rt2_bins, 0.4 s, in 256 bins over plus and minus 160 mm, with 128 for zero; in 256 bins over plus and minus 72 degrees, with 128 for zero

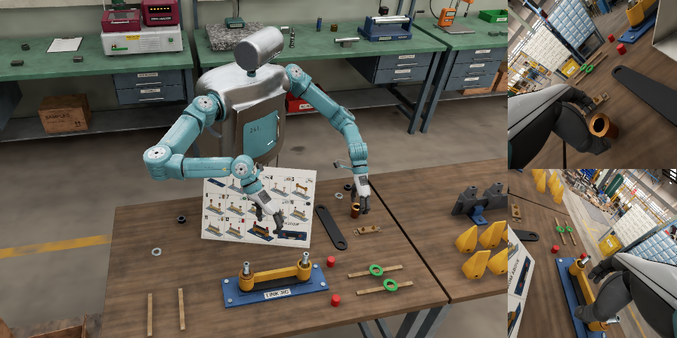R 519 -317 201, 1 0 -100, 100 9 1, 57, tips 15 11 124, 24 83 126, 7 83 125. L 593 123 65, 0 0 -100, -89 46 0, 60, tips 15 -9 124, 24 -85 126, 6 -85 125. Base. Camera 1123 -939 1118, -58 53 -62, 67 75 2

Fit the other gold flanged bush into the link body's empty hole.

0 128 128 128 128 128 128 104 128 128 128 128 128 128 128 128 128 128 128 124 128 128 128 103 128 125 128 128 129 128 128 131 128 128 128 128
